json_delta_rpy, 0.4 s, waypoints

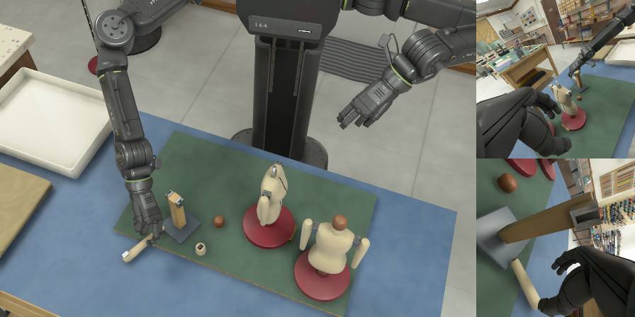R 673 -248 79, 37 -28 -89, 60 80 0, 48, tips 13 10 105, 20 72 106, 6 70 105, -8 34 55, -18 33 50. L 433 189 344, -18 -25 -95, -82 57 0, 38, tips 12 -14 104, 20 -64 105, 5 -65 105, -8 -34 56, -18 -33 50. Base. Camera 1163 92 1149, -57 -12 -81, -20 98 0

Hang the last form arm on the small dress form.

{"right": {"position": {"x": 4.7, "y": -3.7, "z": -18.9}, "rotation": {"roll": -0.1, "pitch": -0.2, "yaw": 0.0}, "grip": 0.61, "thumb": {"thumb_x": 0.1, "thumb_y": -1.6, "thumb_z": -0.4}, "index": {"index_x": 0.0, "index_y": -1.0, "index_z": 0.0}, "middle": {"middle_x": 0.0, "middle_y": 0.5, "middle_z": -0.2}, "ring": {"ring_x": 0.0, "ring_y": 0.0, "ring_z": 1.0}, "little": {"little_x": 0.1, "little_y": 0.6, "little_z": 0.1}}, "left": {"position": {"x": 0.0, "y": 0.1, "z": 0.0}, "rotation": {"roll": -0.1, "pitch": 0.0, "yaw": 0.0}, "grip": 0.48, "thumb": {"thumb_x": 0.1, "thumb_y": -0.1, "thumb_z": 0.0}, "index": {"index_x": 0.0, "index_y": -0.1, "index_z": 0.0}, "middle": {"middle_x": 0.0, "middle_y": -0.1, "middle_z": 0.0}, "little": {"little_x": -0.7, "little_y": 0.1, "little_z": -0.3}}, "base": {"forward": -0.2, "left": -0.2, "turn_left": 0.0}}
